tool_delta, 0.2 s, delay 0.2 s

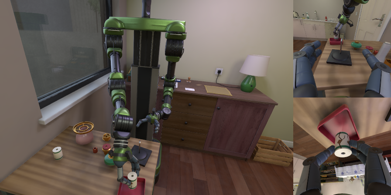R -30 568 422, 37 91 -19, 48 -1 88, 32, tips 0 -24 145, 12 25 146, -12 25 146. L 35 544 750, -32 0 -95, -95 0 32, 105, tips 0 62 146, 12 -61 147, -12 -61 147. Base. Camera 1420, 2 41 91, 100 -6 0

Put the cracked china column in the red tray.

R504500508500501500485t500512497i500491497m500491497 L499500500500500500501t500500500i500500500m500500500 B500500500
